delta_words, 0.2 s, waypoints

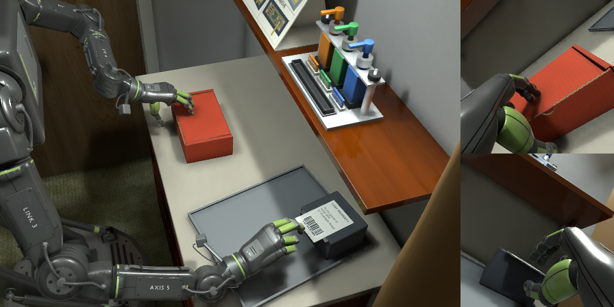R 152 899 599, 77 46 44, 41 -89 21, 30, tips 15 24 124, 24 69 126, 6 70 125, -10 40 66, -22 39 59. L -146 910 1013, 34 93 9, -90 36 -26, 75, tips 15 -2 124, 24 -92 125, 6 -92 125, -10 -41 66, -22 -39 60. Base. Camera 1781, 1 72 69, 100 -1 0

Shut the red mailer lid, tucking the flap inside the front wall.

R right 1 away 1 open 1t500500500i500500500m500499501r500500500l500500500 L left 1 down 6 away 1 tipleft 1 close 1t500500500i500501500m500504501r500500499l500500499 B500500500
